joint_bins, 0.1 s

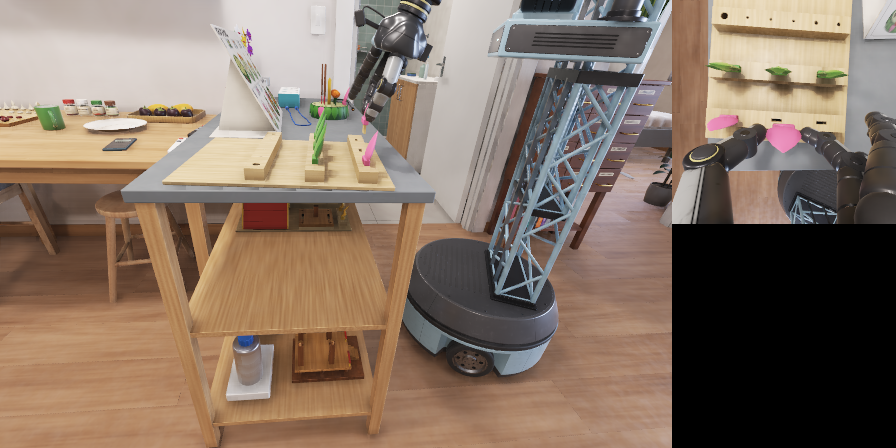R joints -80 39 -25 123 20 6 110, 422 498 971, 32 13 -94, 38 -93 0, 44, tips 0 -36 175, 30 110 168, 0 32 178, -30 109 168. Torso joints 625. Base. Camera 262 1193 1072, 27 -83 -48, -94 -33 5

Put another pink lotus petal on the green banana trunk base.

139 122 134 132 123 126 119 50 128 128 128 128 126 129 128 128 128 128 126 129 128 128 128 128
